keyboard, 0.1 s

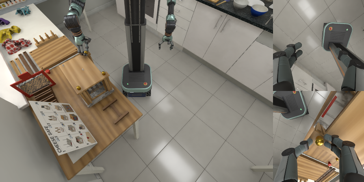R -391 694 755, 0 100 0, -22 0 -98, 30, tips 0 -24 145, 12 23 146, -12 23 146. L 263 905 1020, 0 100 0, -100 0 0, 90, tips 0 54 145, 12 -53 147, -12 -53 147. Base. Camera 1734, -2 86 51, 100 2 0

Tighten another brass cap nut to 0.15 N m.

R> a1 q12
